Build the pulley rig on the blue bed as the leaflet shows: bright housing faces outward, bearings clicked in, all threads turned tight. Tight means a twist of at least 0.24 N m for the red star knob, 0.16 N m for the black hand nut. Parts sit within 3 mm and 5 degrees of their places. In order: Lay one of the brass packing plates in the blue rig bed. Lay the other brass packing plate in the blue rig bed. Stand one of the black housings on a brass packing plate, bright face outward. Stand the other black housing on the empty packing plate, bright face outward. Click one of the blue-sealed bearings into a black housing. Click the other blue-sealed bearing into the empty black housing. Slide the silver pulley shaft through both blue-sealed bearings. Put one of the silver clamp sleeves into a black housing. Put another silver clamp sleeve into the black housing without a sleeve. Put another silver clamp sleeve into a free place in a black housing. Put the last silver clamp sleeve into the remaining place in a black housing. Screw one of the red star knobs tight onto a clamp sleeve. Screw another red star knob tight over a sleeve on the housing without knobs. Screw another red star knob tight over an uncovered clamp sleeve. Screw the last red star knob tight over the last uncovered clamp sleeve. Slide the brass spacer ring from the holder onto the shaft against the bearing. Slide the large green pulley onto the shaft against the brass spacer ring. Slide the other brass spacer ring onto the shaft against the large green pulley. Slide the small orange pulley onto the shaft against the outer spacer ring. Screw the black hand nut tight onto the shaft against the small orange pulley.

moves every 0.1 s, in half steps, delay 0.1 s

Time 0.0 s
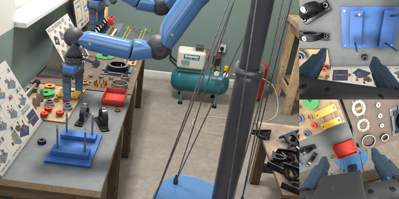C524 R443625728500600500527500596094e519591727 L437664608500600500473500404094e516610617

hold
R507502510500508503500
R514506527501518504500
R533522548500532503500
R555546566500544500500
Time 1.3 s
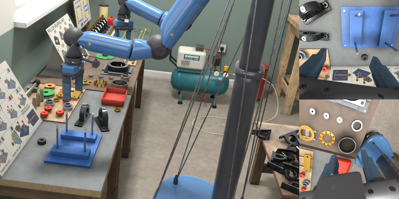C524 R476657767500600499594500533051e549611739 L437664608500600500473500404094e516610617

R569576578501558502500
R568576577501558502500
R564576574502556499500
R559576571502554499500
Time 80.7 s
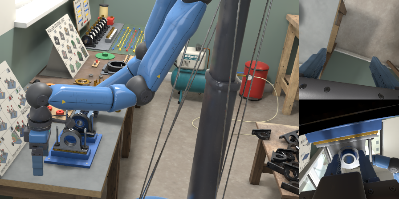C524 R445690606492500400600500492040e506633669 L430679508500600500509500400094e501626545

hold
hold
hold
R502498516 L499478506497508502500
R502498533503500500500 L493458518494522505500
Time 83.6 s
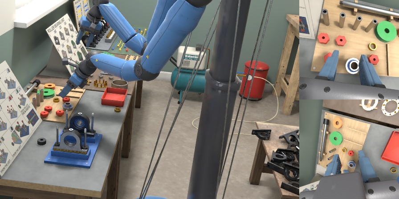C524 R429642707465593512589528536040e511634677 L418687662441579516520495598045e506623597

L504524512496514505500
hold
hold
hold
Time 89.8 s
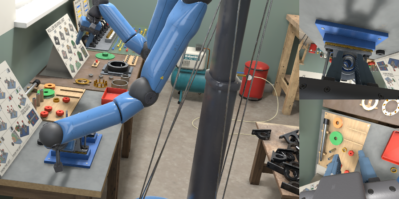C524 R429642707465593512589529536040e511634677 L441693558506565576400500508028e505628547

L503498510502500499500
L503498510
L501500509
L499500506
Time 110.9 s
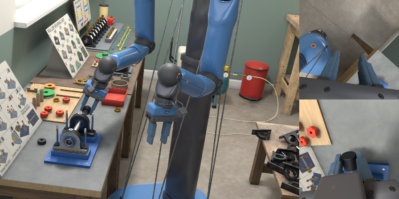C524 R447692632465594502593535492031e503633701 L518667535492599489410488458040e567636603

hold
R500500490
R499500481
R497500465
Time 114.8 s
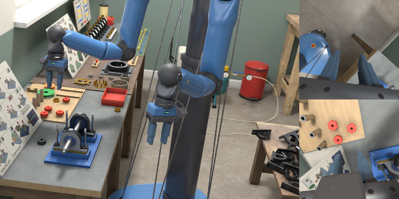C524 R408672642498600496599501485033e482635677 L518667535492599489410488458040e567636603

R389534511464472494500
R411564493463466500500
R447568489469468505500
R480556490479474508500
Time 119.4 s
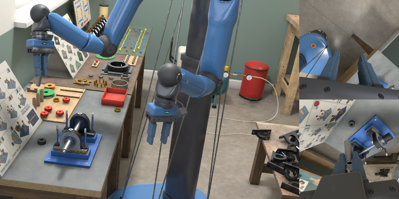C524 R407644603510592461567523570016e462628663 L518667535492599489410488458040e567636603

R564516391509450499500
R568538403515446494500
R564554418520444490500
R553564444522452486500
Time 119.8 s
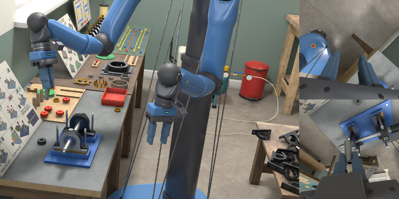C524 R421648579525593474535516592016e459621648 L518667535492599489410488458040e567636603

R539566469522464486500
R521554485511480492500
R504536492503492498500
R499516498
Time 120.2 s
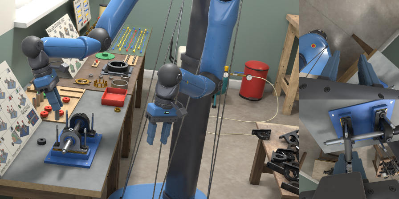C524 R430662570537593497509500600016e457613635 L518667535492599489410488458040e567636603

hold
hold
hold
hold
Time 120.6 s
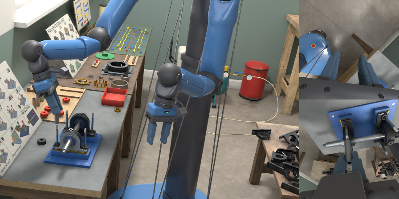C524 R430664570537593497508500600016e457613635 L518667535492599489410488458040e567636603

hold
hold
R501498502
R501498502
hold
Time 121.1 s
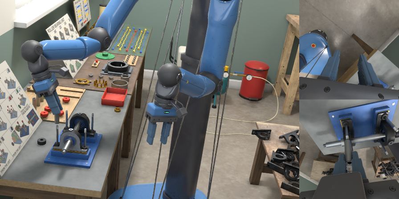C524 R430664570537593497508500600016e457613635 L518667535492599489410488458040e567636603

hold
R500502500
R500504500
R500508500
R500510500
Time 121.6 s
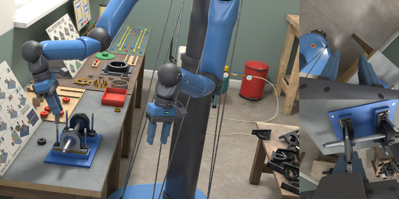C524 R430665570537593497508500600016e457613635 L518667535492599489410488458040e567636603

R500510500
R500510500
R500510500
R500508500
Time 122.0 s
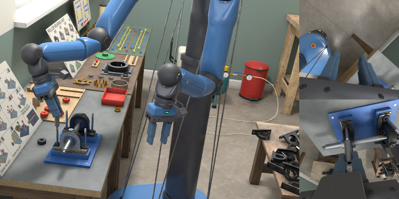C524 R430667570537593497508500600016e457613635 L518667535492599489410488458040e567636603

R501506502
hold
hold
hold
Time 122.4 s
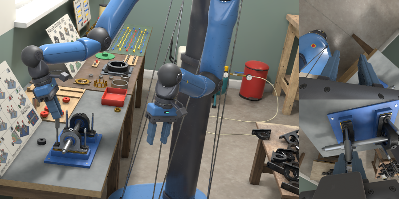C524 R430669570537593497508500600016e457613635 L518667535492599489410488458040e567636603

R500512500
R500528500
R500548500
R500560500
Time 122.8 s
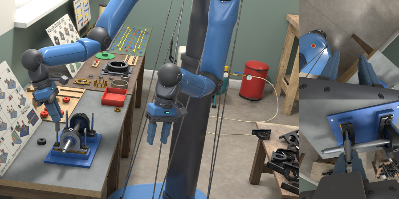C524 R430673570538593497508500600016e457613635 L518667535492599489410488458040e567636603

R500556500
R500542500
R500526500
R500514500500500500510
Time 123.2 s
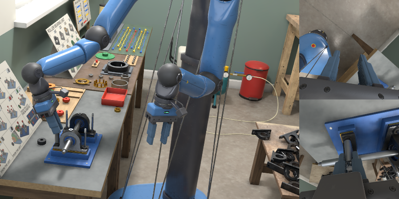C524 R430685570538593497508500600016e456611633 L518667535492599489410488458040e567636603

hold
hold
hold
hold
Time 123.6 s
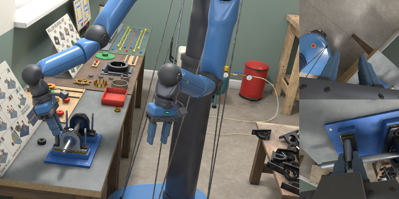C524 R430686570538593497508500600025e455610633 L518667535492599489410488458040e567636603

hold
hold
hold
R494484502
R488468504
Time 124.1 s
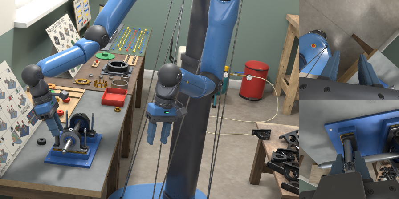C524 R430685570538593497508500600026e455610633 L518667535492599489410488458040e567636603

R489448515500504500500
R492436536500508500500
R498448568500512500500
R502468595500516500500
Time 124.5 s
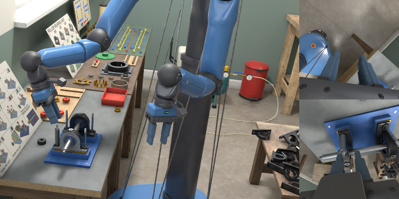C524 R427674575537593495512500599026e457615638 L518667535492599489410488458040e567636603

R490486616497518502500
R472496624495516506507
R452506624494502512500
R436512619495488516500
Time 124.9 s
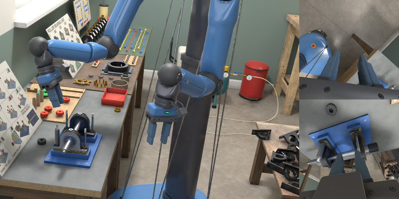C524 R424671601532594488523505597026e464627657 L518667535492599489410488458040e567636603

R426516616497482517500
R423516615502480513500
R423516615506478508500
R423518615508478504500
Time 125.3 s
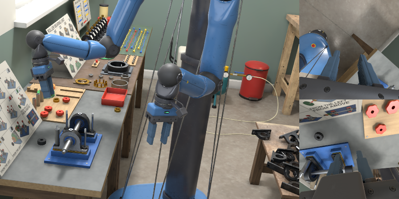C524 R408674626524597490509508599033e465630667 L518667535492599489410488458040e567636603

R424522617510476497500
R428526612512474489500
R440530588510474483500
R455534560507476480500
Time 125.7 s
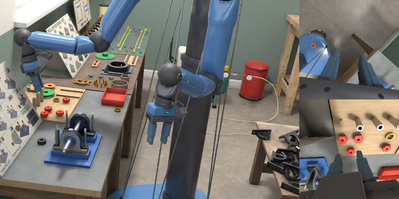C524 R392679650529596501491502600033e454626671 L518667535492599489410488458040e567636603

R469536532505486486500
R482532513
R495518504
R498504501
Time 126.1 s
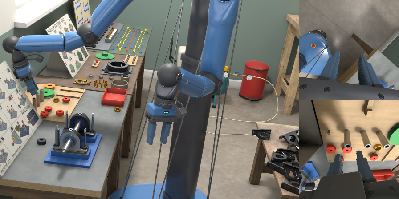C524 R386687657537593506483500598033e442618671 L518667535492599489410488458040e567636603

R500500500
hold
hold
hold
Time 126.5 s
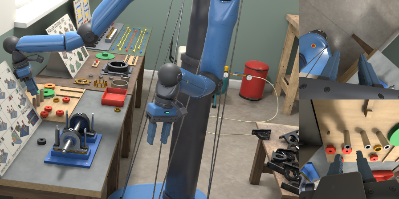C524 R386687657537593507483500598033e441618671 L518667535492599489410488458040e567636603

hold
R499500498
hold
hold
hold
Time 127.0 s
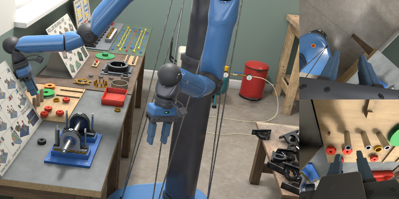C524 R386687656537593507483500598033e441618670 L518667535492599489410488458040e567636603

R500510500500514500500
R500524500500528500500
R500538500499522498500
R500546500
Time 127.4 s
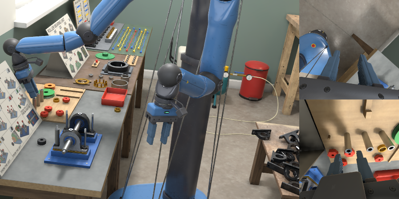C524 R386691656537593502495500600033e440618671 L518667535492599489410488458040e567636603

R500534500
R500518500
R499506498
R500502500
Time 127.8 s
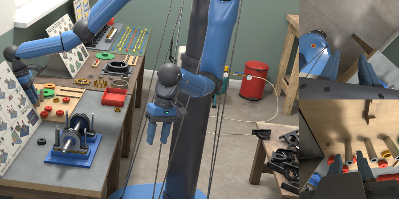C524 R386697656538593501497500600033e437615671 L518667535492599489410488458040e567636603

hold
R501498502501500502467
R500498500
hold
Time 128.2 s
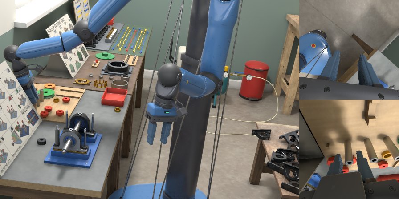C524 R386697656537593502496500600033e437615671 L518667535492599489410488458040e567636603

hold
hold
hold
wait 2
R500486500
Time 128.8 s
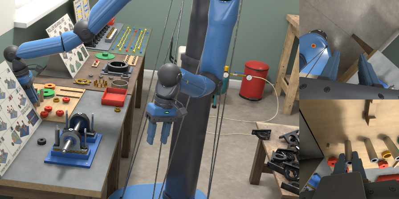C524 R386697656537593502496500600016e438615671 L518667535492599489410488458040e567636603

R500470500498496501500
R500452500491478504500
R502438496484456509500
R507426490481440514500
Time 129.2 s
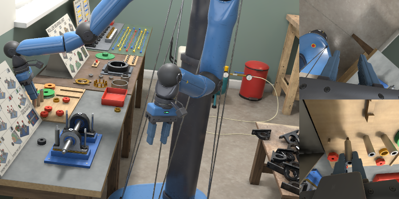C524 R386691656535593501489503599016e441618672 L518667535492599489410488458040e567636603

R513420481479428518500
R516424464480418524500
R517432448481414529500
R527440436484410529500
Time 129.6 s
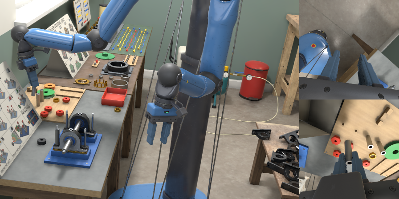C524 R388675652520598502439511579016e453625671 L518667535492599489410488458040e567636603

R540448429488408528500
R553456427496408525500
R563462427501408522500
R570468427504408519500
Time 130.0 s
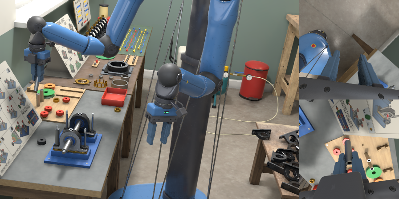C524 R396663636498600500402498520016e466630669 L518667535492599489410488458040e567636603

R573474430510408517500
R574480431515408517500
R577484432519410516500
R577490432523410515500
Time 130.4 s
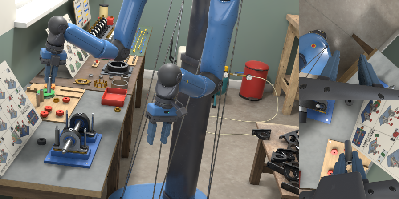C524 R412657620483599501414485451016e477633668 L518667535492599489410488458040e567636603

R571498434526410516500
R559520442526414516500
R543540451525424517500
R523540471515450511500
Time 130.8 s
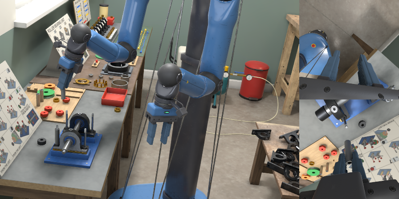C524 R428657606469595504467493406016e484634666 L518667535492599489410488458040e567636603

R509530491508476504500
R500516500503490500500
R498504501
hold
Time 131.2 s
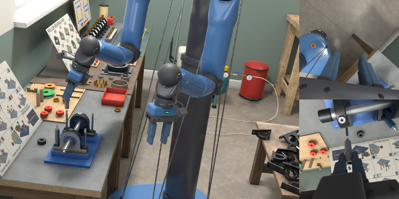C524 R431664602463593503492500400016e487634668 L518667535492599489410488458040e567636603

hold
hold
hold
hold
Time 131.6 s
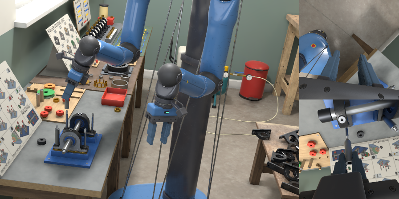C524 R431664602463593503492500400016e487634668 L518667535492599489410488458040e567636603

R501498502
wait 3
R500500500
R500504500
R499508498501500502500
R500510500
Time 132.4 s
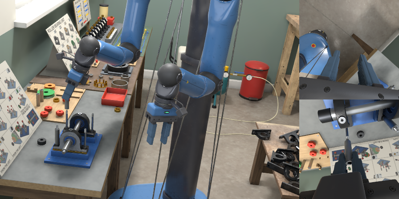C524 R431665602463593503492500400016e487634668 L518667535492599489410488458040e567636603

R502508499
R502510499
R500510500
R501508502
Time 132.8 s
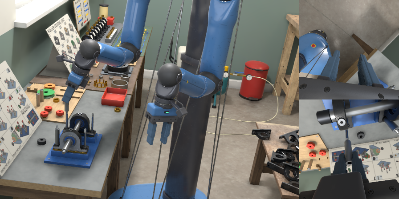C524 R431667602463593504492501400016e487634669 L518667535492599489410488458040e567636603

R501506502
hold
hold
hold
R500512500
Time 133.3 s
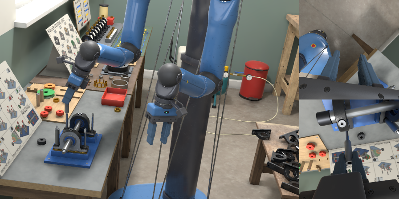C524 R431668602463593503492500400016e487635669 L518667535492599489410488458040e567636603

R500528500
R500548500
R500560500
R501556502498500501500
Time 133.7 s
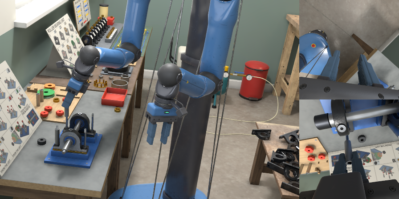C524 R431675602463593504492501400016e488635670 L518667535492599489410488458040e567636603

R500544500
R500526500
R500512500500500500510
hold
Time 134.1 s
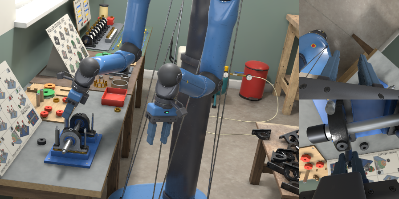C524 R431685602462592503492500400016e488635672 L518667535492599489410488458040e567636603

R500500500
hold
hold
hold
R507486500
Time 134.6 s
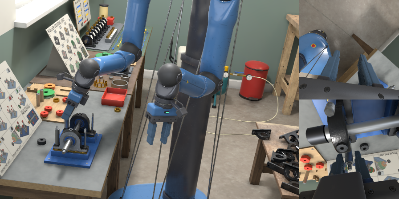C524 R431685602462593503492500400026e488635672 L518667535492599489410488458040e567636603

R511468505499502498500
R505446524499512498500
R492434550500522497500
R463454579500528497500
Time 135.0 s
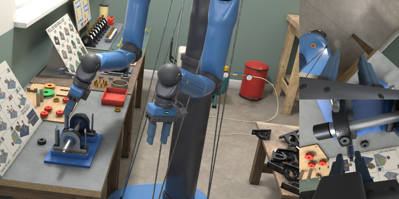C524 R432679604463593504488500401026e489635673 L518667535492599489410488458040e567636603

R436486599500532497507
R423506608500534497500
R418514609499534498500
R416520606500534500500
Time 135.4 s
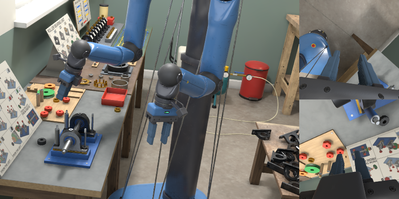C524 R420673624467594512465500406026e489635677 L518667535492599489410488458040e567636603

R418522604503534500500
R418524604504534502500
R418524604502534503500
R421528602502532503500
